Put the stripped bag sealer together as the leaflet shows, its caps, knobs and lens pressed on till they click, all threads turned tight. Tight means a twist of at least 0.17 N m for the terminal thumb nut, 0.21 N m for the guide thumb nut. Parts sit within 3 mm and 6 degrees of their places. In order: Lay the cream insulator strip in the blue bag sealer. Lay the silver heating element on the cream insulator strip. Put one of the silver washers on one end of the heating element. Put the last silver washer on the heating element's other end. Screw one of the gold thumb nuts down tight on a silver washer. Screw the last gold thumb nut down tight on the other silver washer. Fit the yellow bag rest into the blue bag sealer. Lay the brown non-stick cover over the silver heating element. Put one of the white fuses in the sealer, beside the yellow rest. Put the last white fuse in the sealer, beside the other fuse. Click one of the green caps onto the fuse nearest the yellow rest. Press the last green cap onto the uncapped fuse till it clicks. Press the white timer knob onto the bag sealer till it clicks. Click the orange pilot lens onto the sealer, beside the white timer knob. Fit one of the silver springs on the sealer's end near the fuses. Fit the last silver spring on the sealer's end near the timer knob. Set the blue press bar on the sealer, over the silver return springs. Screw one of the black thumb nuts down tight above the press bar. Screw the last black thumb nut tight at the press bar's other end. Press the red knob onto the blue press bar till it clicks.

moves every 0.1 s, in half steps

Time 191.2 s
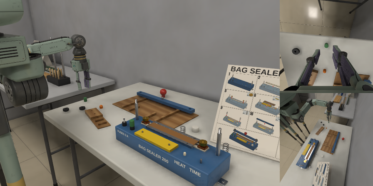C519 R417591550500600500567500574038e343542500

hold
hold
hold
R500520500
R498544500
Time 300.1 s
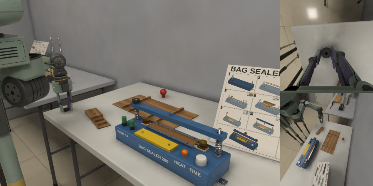C519 R399610518500600500577500564030e320550474

hold
R500500500500500500492
hold
hold
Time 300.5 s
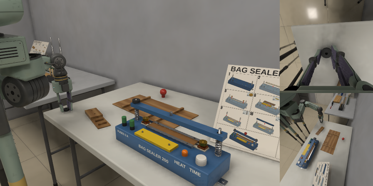C519 R399610518500600500577500564029e320550474

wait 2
B505500500
B515500500
R500500500 B527500499
R502502500500500500504 B530500499
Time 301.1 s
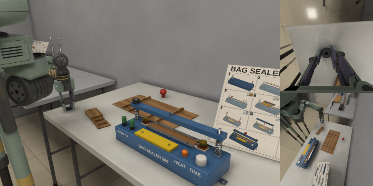C519 R402610522500600500577500564029e324550477

B521500499
R498498500500500500500
hold
hold
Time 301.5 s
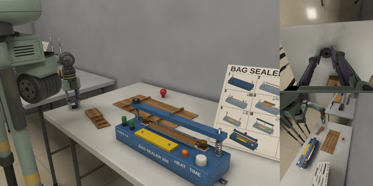C519 R407610526500600500577500563029e328550481

hold
hold
hold
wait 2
R502480498500498500500
